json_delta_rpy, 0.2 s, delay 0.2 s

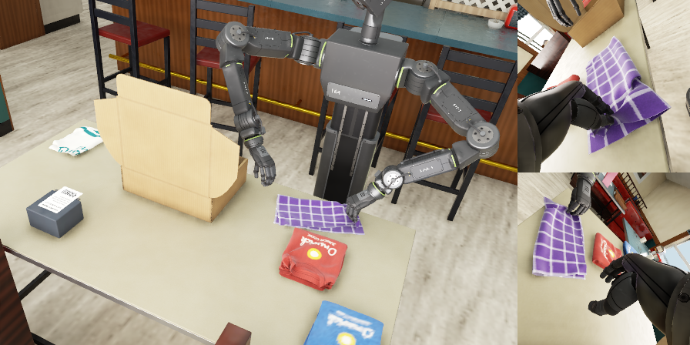R 499 -174 133, 14 0 -99, 34 94 5, 44, tips 13 11 104, 18 68 106, 3 67 105, -11 68 102, -23 70 92. L 395 136 25, 0 0 -100, -55 84 0, 0, tips 13 -32 106, 20 -41 105, 4 -39 106, -11 -39 102, -24 -40 92. Base. Camera 1671 240 1031, -77 -28 -58, -40 91 9

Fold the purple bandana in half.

{"left": {"position": {"x": 0.6, "y": 0.6, "z": 3.0}, "rotation": {"roll": 2.3, "pitch": 1.5, "yaw": 0.1}, "grip": 0.01}}
